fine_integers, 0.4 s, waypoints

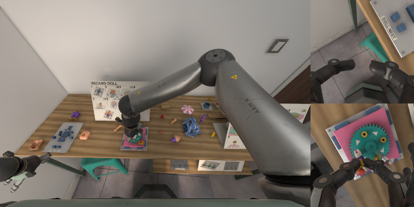R 426 135 110, 17 14 -97, 93 -36 11, 2, tips 0 -11 145, 23 78 145, 0 8 147, -23 77 145. L 275 598 72, 26 36 -89, 82 -58 1, 20, tips 0 20 129, 23 -103 129, 0 -18 130, -23 -103 129. Base. Head 0 46. Camera 134 4 677, 69 0 -72, 0 -100 0
42599,13454,11009,-25518,-17617,-3494,197,0,-1132,14479,2303,7792,14518,0,835,14709,-2303,7748,14497,27478,59844,7173,-25501,-13190,-6080,2019,0,1991,12872,2303,-10252,12907,0,-1798,13049,-2303,-10273,12865,0,0,0,1,8016

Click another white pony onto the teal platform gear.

42599,13449,11018,-25520,-17618,-3496,1400,0,-1896,14488,2303,8592,14118,0,1637,14686,-2303,8548,14097,27484,59849,7172,-25499,-13189,-6083,2062,0,2057,12885,2303,-10213,12971,0,-1831,13036,-2303,-10280,12857,4,2,-1,-1,8016
